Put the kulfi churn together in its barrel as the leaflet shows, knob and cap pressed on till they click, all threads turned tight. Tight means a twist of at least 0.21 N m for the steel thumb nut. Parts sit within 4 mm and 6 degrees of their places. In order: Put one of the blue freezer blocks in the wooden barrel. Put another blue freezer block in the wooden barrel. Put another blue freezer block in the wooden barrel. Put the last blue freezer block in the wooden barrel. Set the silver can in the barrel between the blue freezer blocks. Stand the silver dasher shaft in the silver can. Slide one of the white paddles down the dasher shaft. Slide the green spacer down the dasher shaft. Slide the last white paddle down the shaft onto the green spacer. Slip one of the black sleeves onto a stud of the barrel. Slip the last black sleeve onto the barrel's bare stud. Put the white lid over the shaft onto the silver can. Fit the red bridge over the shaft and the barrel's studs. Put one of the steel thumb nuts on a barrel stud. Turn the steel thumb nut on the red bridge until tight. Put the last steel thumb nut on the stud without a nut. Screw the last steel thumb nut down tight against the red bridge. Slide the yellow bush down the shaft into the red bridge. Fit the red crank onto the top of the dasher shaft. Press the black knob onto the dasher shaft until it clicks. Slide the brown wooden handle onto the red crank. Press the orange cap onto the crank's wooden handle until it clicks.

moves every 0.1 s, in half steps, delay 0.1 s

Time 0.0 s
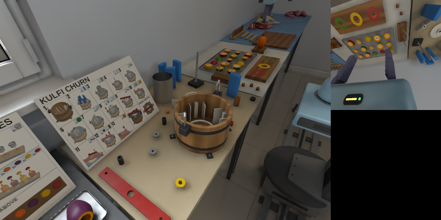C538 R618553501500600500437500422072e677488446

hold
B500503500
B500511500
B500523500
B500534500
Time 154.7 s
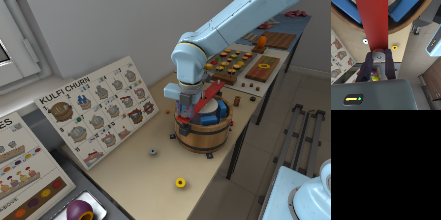C538 R510591364500600500584500445028e574495341

R489502494500604500500
R489502496500604500500
R488502500500604498500
R487502502500604498500
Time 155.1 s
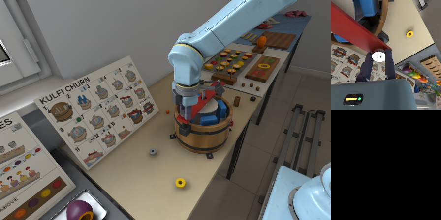C538 R508591363500600500520500402028e570494336

R487502504500604500500
R488502508500604500500
R490502510500606500500e484504499
R492502513500608500500
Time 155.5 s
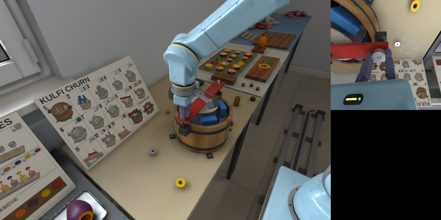C538 R505591363500600500444500417028e565494333

R493502513500610500500
R495502515500610500500
R499502516498608500500
R501502516500610500500
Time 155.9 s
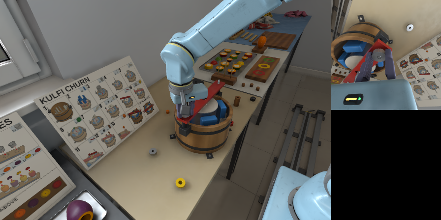C538 R503591366500600500401500484028e562494332

R505502515500608498500
R508502514500606498500
R510502512500608498500
R512502510500608498500
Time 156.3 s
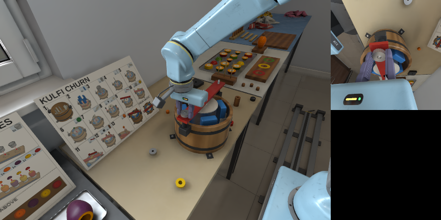C538 R504591368500600500422500562028e560494329

R513502508500608498500
R515502505500610498500
R516502503500610500500e500498490
R514502499500608500500
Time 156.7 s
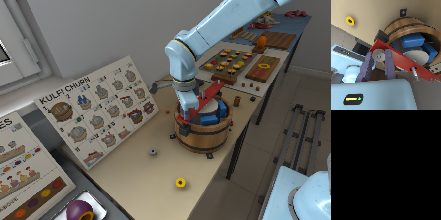C538 R507591370500600500493500600028e558494326

R513502496498602498500
R511502496498582498500
R509502498500558500510
R508502501500530500508
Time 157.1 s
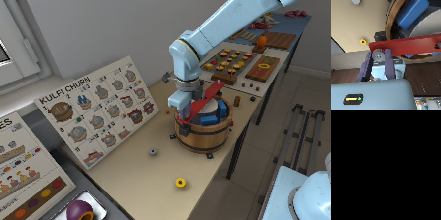C538 R509591369500600500562500579028e558494323

R506502503
R502500502
hold
hold
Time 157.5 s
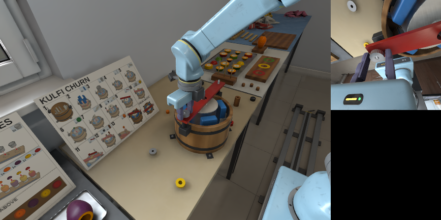C538 R510591370500600500572500570036e558493322

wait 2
R498500502500476500500
R495500505500450500500
R491500506500424500500
R487500506500404500500
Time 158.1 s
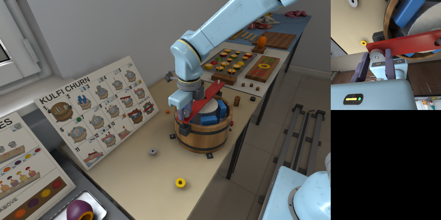C538 R510591370500600500558500582036e558494323

R485500503500396500500
R484500501500394500500
R482500497500392500500
R483502493500388500500
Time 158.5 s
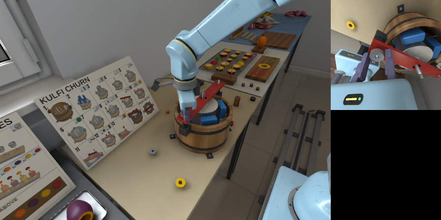C538 R507591371500600500485500599036e558494327

R485500491500388500500e508502520
R488500490500388500500
R492500486498388500500
R493500482498388500500
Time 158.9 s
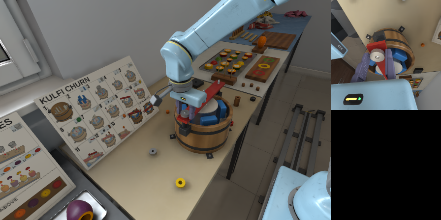C538 R503591369500600500416500555036e560495330

R497500483500390502500
R501500484500390502500
R505498485500392500500
R509500485500392500500
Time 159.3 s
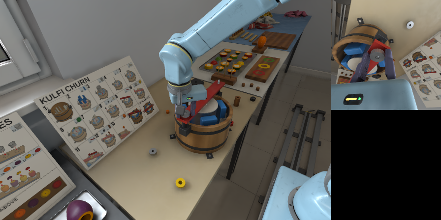C538 R503591365500600500404500474036e562495332

R513500486500392500500
R512500490500394500500
R514500492500394500500e522498512
R517500497500394500500e526500515
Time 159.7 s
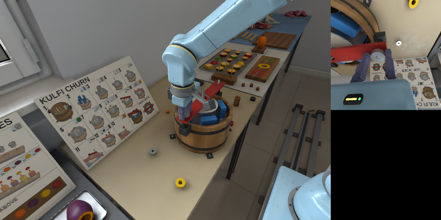C538 R505591362500600500453500412036e566494334

R518500499500396500500
R514500501500398500500
R513500505500398502500
R513500508498400502500
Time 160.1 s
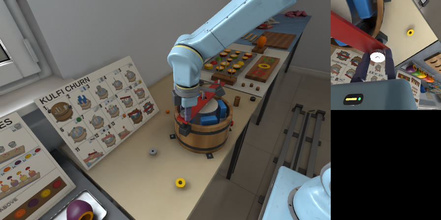C538 R508591362500600500531500405036e570494337

R512500510500396500500
R510500514500396500500
R508500514500396500500
R505500517500394500500e520512536
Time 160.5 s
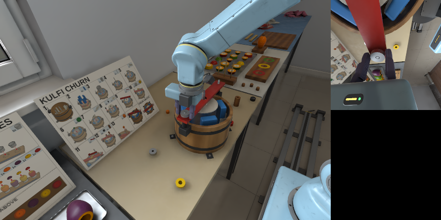C538 R511591364500600500589500453036e574495341

R501500516500396500500
R499500514500412500500
R498500510500436500483
R495500503500464500500
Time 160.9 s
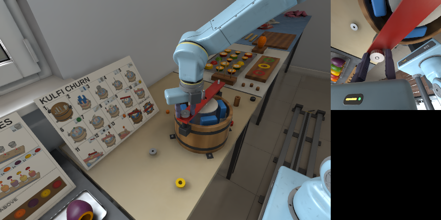C538 R511591368500600500597500526036e578497348

R494500499
R496500497
hold
hold
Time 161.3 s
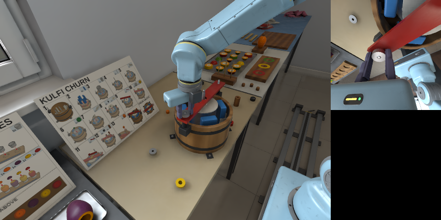C538 R510591368500600500591500541029e578498350

hold
hold
R502500498498524500500
R503500494498550500500
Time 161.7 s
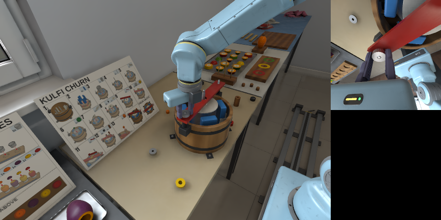C538 R510591368500600500592500539028e578498350

R504502491500578500500
R502502488500598500500
R498502487500606500500
R496502489500608500500
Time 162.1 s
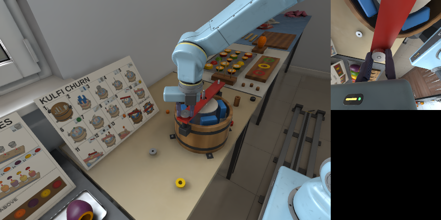C538 R510591366500600499598500479028e576496345

R494502489500608498500
R492502490500606498500
R489502494500606500500
R489502496500606500500
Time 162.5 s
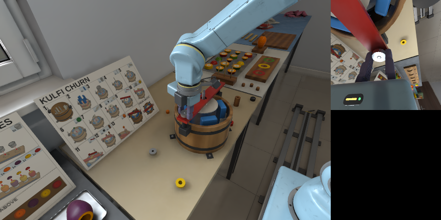C538 R509591363500600500553500415028e572494338

R486502497500606498500
R486502501500608498500
R487502504500606500500e485502495
R486502508500606500500
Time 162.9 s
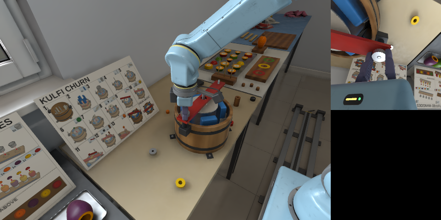C538 R506591363500600500475500403028e567494335

R488502510500608500500
R490502512500608500500
R493502513500608500500
R495502515500608500500
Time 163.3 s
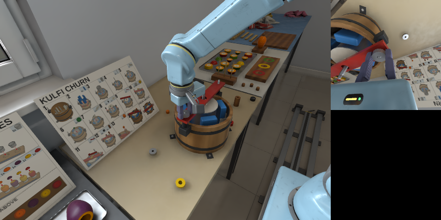C538 R504591364500600500413500451028e564494333

R499502516500610500500
R501502516500610500500
R505502517500610498500
R507502516500612498500
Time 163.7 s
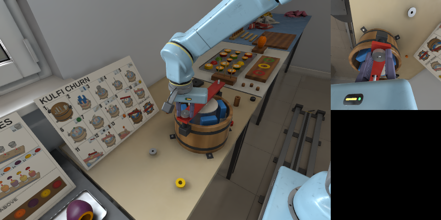C538 R503591367500600500405500532028e561495330

R510502514500614498500
R512502510500612498500
R515502509500610498500e498498491
R515502505500608498500
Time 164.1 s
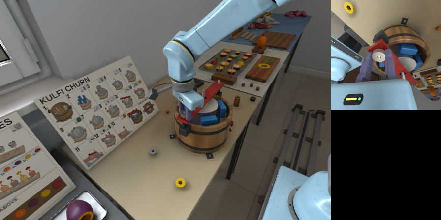C538 R505591369500600500461500592028e559495328

R516502503500608498500
R514502499500606498500
R515502497500602500500
R511502496500582500500
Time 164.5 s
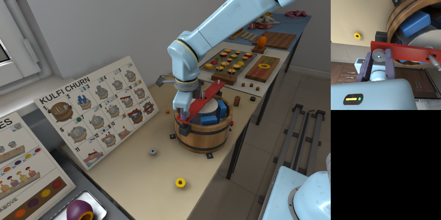C538 R508591370500600500540500592028e558494325

R509502498500558498510
R508502501500532498508
R507502503
hold
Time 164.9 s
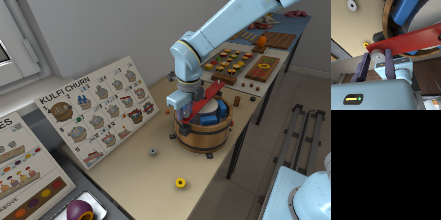C538 R510592369500600500571500571036e557494322

hold
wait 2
R497500504500476500500
R493500505500450502500
R491500506498424502500
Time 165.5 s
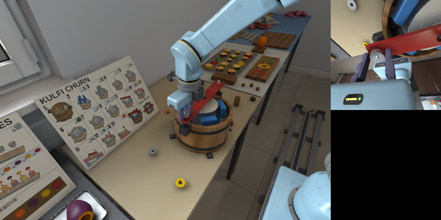C538 R510592370500600500565500576036e558494322

R487500506500404500500
R483500505500394500500
R484500501500394500500
R484500497500392500500
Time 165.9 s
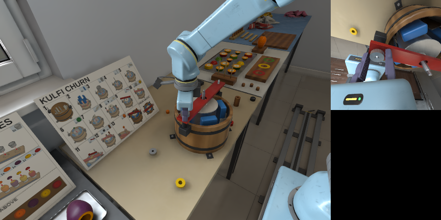C538 R507591371500600500504500600036e558494326

R485500493500392500500
R485500491500390500500e508502520
R488500488500392500500
R492500486500392500500
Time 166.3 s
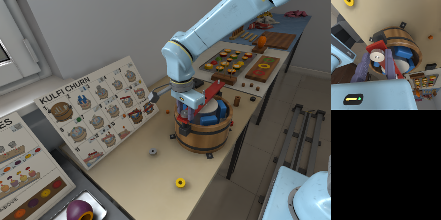C538 R504592370500600500429500571036e559495330

R495500485500392500500
R497500485500392500500
R501500484500394500500
R505500483500392500500
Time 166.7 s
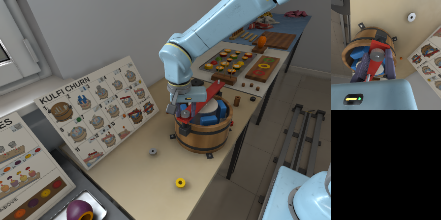C538 R503592366500600500400500496036e561495332

R509500485500392500500
R510500488498392500500
R512500490498392500500e522498514
R514500490500394500500e524498515
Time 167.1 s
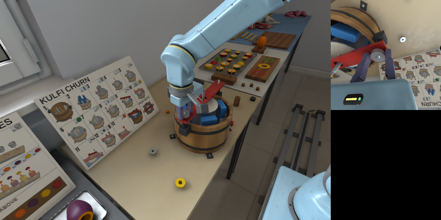C538 R504592363500600500434500425036e564494333

R515500495500396502500
R514500499500398502500
R516500503500398500500
R515500505500396500500
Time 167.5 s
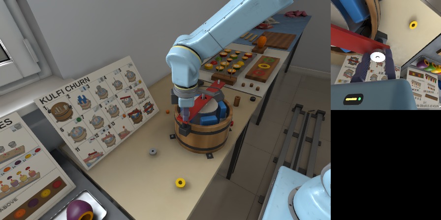C538 R507592362500600500508500400036e569494336

R515500507500398500500
R512500510500398500500
R510500512500396500500
R508500514500396500500
